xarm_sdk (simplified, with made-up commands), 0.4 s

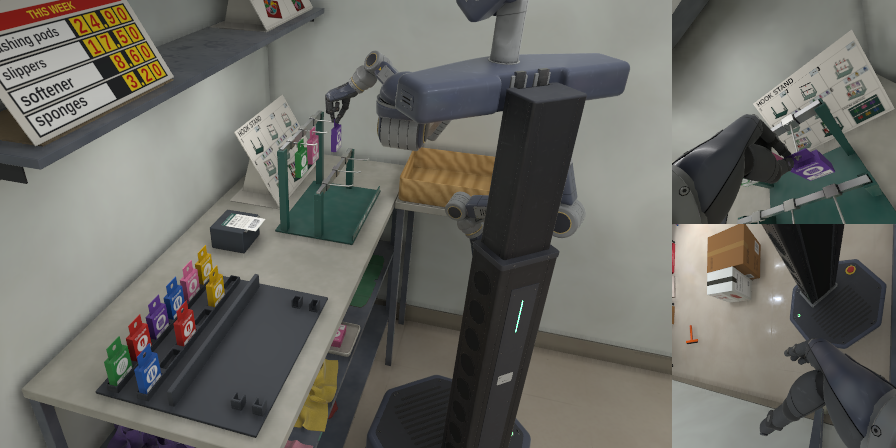R 147 -229 -22, -10 -90 -43, -49 42 -76, 96, tips 15 -12 123, 21 106 124, 4 106 125, -13 107 122, -28 104 102. L 667 134 299, 7 9 -99, -55 -83 -12, 0, tips 15 -40 124, 16 -52 126, 7 -45 62, -11 -43 56, -22 -42 51. Base. Camera -965 815 944, 79 -33 -51, -38 -92 1
right.set_servo_cartesian([147.0, -229.1, -21.9, -119.6, -29.1, -171.0])
right.set_gripper_position(850)
right.move_thumb(14.9, -12.0, 123.1)
right.move_index(21.1, 105.7, 124.2)
right.move_middle(4.0, 106.3, 125.3)
right.move_ring(-12.5, 106.7, 121.6)
right.move_little(-28.1, 104.4, 102.2)
left.set_servo_cartesian([666.8, 133.9, 299.4, -173.3, -0.5, -33.7])
left.set_gripper_position(0)
left.move_thumb(15.0, -39.8, 124.1)
left.move_index(16.5, -52.0, 125.7)
left.move_middle(6.6, -44.9, 62.3)
left.move_ring(-10.6, -42.8, 56.1)
left.move_little(-22.2, -42.0, 51.0)
base.move(0.0, 0.0, 0.0)

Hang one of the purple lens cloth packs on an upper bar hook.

right.set_servo_cartesian([146.9, -229.3, -21.9, -119.5, -29.1, -171.1])
left.set_servo_cartesian([688.8, 160.3, 295.9, -173.2, -0.6, -33.7])
left.move_thumb(16.6, -48.7, 121.2)
left.move_index(17.8, -43.6, 122.3)
left.move_middle(6.6, -45.0, 62.2)
left.move_ring(-10.7, -43.0, 55.7)
left.move_little(-21.6, -41.6, 51.0)
